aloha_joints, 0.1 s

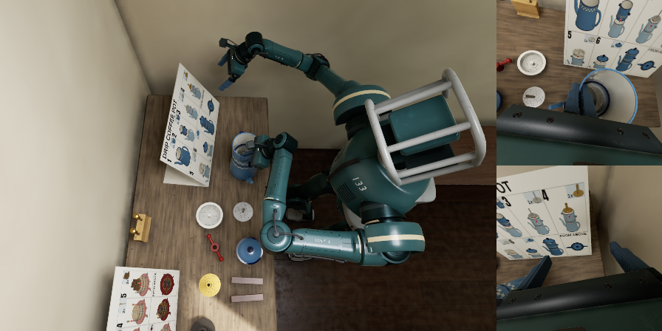R joints 22 58 4 101 -121 86 5, 510 -471 247, 57 2 -82, 3 -100 0, 110. L joints 86 -3 -93 101 -132 91 95, 429 -124 217, 61 -11 -79, -18 -98 0, 5. Torso joints 440. Base. Camera 487 318 1250, -7 -37 -93, -100 3 6
[1.502, -0.049, -1.624, 1.769, -2.309, 1.591, 1.649, 0.04, 0.378, 1.015, 0.078, 1.756, -2.117, 1.503, 0.094, 1.00, 0.440, 0.000, 0.000, 0.000]

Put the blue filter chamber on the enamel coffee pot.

[1.501, -0.050, -1.626, 1.768, -2.311, 1.590, 1.650, 0.20, 0.379, 1.015, 0.078, 1.756, -2.116, 1.504, 0.094, 1.00, 0.440, 0.000, 0.000, 0.000]
